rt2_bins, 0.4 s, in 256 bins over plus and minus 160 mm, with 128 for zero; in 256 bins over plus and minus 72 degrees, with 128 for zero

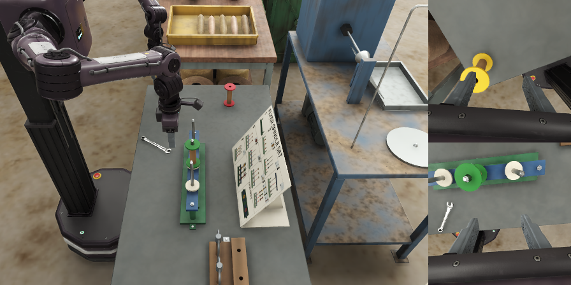R 450 -300 312, 0 0 -100, -1 -100 0, 62. L 335 297 155, 0 0 -100, -48 -88 0, 69. Base. Camera 551 -1121 1124, 3 70 -72, 100 -2 2

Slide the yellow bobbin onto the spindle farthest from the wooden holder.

0 128 128 128 128 128 128 111 127 165 117 128 128 128 95 128 128 128
